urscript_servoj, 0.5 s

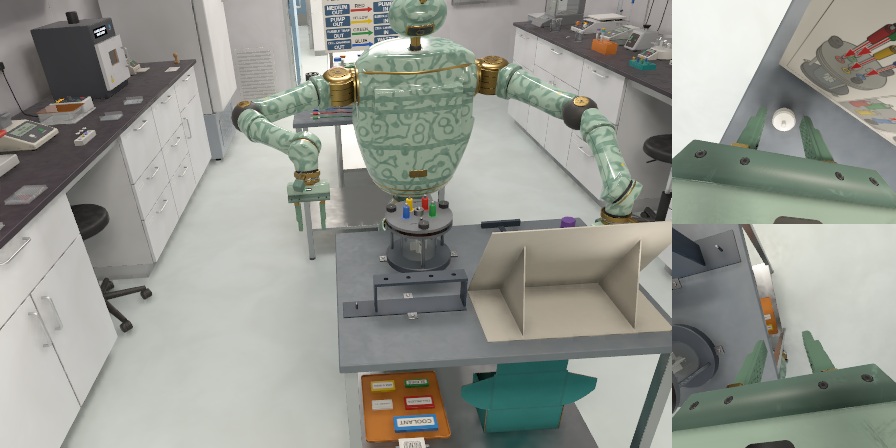R joints 83 69 -82 111 102 -92 71, 480 -349 146, 20 0 -98, 0 -100 -1, 50. L joints 87 40 -108 47 122 -78 48, 588 422 28, 0 2 -100, 32 -95 -2, 47. Torso joints 311. Base. Camera 1685 -284 821, -87 0 -49, 4 100 -7
servoj([1.4419, 1.2002, -1.4373, 1.9438, 1.7790, -1.6060, 1.2424]) # right
rq_move(139) # right
servoj([1.5140, 0.6945, -1.8809, 0.8277, 2.1250, -1.3591, 0.8368]) # left
rq_move(146) # left
set_torso([0.311])
set_base([0.000, 0.000, 0.0000])

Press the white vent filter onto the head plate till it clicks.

servoj([1.4994, 0.6851, -1.8768, 0.8116, 2.1211, -1.3483, 0.8271]) # left
set_base([0.000, 0.000, -0.0003])
